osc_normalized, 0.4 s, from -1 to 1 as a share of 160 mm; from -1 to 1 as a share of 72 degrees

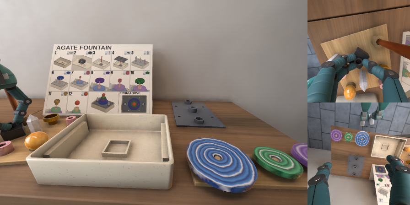R 396 -188 349, 0 0 -100, 0 100 0, 126, tips 0 -75 146, 12 74 147, -12 74 147. L 522 323 53, 0 0 -100, 93 -37 0, 13, tips 0 17 144, 12 -15 146, -12 -12 146. Base. Head -9 21. Camera 195 -14 209, 93 -14 -35, -15 -99 0

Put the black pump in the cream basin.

[0.000, 0.000, 0.000, 0.000, 0.000, 0.000, -1.00, 0.000, 0.000, 0.000, 0.000, 0.000, 0.000, 0.000, 0.000, 0.000, -0.002, -0.025, 0.331, 0.000, 0.000, 0.000, 1.00, 0.000, -0.030, -0.014, 0.000, 0.007, 0.000, 0.000, 0.036, -0.017, 0.000, 0.000, 0.000, 0.000, 0.000]
